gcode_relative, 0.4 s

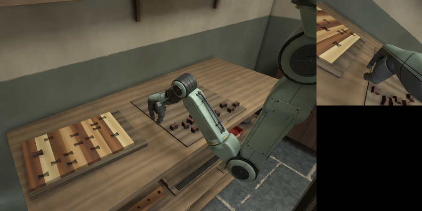R 528 33 92, 7 4 -100, 97 -24 6, 8, tips 19 37 149, 21 76 150, 8 52 89, -13 48 80. Base. Camera 38 557 649, 56 -61 -56, -74 -67 0

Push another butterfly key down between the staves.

G91 G1 X-36.2 Y-70.5 Z-10.0 A-2.0 B0.7 C0.6 S8.1
